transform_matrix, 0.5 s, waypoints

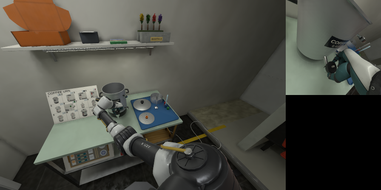R 630 -345 139, 2 0 -100, 29 -96 1, 22, tips 14 21 125, 16 72 126, 6 45 69, -10 41 63, -22 40 57. Base. Head -46 35. Camera 62 -67 747, 56 -59 -58, -72 -69 1
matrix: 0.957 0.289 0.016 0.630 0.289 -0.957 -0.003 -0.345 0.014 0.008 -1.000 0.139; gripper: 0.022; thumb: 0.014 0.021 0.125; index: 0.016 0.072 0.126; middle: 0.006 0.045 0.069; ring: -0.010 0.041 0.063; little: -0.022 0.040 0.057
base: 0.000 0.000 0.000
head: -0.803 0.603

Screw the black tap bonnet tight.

matrix: 0.957 0.288 0.017 0.631 0.288 -0.958 -0.003 -0.345 0.015 0.008 -1.000 0.139; gripper: 0.029; thumb: 0.008 0.017 0.124; index: 0.022 0.077 0.126; little: -0.021 0.040 0.056
head: -0.802 0.604
